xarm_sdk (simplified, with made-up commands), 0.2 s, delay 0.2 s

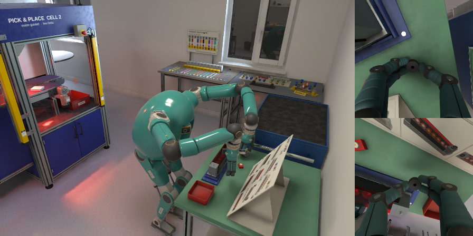R 524 -250 84, 1 1 -100, 43 -90 0, 17, tips 0 -17 144, 12 17 146, -12 18 146. L 532 37 17, 0 1 -100, 43 90 1, 18, tips 0 17 145, 12 -18 146, -12 -18 146. Base. Camera 773 -1204 874, -45 77 -46, 86 51 1
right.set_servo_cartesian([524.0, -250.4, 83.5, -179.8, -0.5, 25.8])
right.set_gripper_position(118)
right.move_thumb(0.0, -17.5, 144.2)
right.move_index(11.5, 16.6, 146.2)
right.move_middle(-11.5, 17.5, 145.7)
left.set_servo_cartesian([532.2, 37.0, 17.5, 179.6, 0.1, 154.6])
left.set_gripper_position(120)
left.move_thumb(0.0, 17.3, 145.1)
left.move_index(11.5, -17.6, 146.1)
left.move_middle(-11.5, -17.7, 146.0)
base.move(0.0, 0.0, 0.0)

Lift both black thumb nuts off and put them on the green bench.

right.set_servo_cartesian([523.6, -250.8, 25.1, -179.7, -0.5, 20.3])
right.set_gripper_position(18)
right.move_thumb(0.0, -5.5, 140.2)
right.move_index(11.5, 6.6, 143.2)
right.move_middle(-11.5, 8.5, 142.6)
left.set_servo_cartesian([532.2, 37.0, 17.5, 179.6, 0.2, 154.6])
left.set_gripper_position(18)
left.move_thumb(0.0, 3.8, 139.8)
left.move_index(11.5, -6.6, 142.2)
left.move_middle(-11.5, -6.7, 142.1)
base.move(-0.1, 0.2, 0.0)
